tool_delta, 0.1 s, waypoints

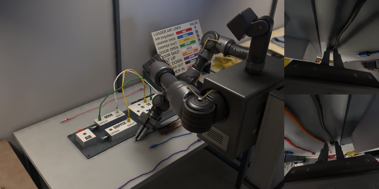R 403 982 1522, 53 71 47, -67 0 74, 21. L -16 987 1180, -55 70 -45, 63 0 -78, 12. Base. Camera 1002, 0 53 85, 100 0 0

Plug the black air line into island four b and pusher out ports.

R504500504500500500479 L501500501501501500488 B500500500
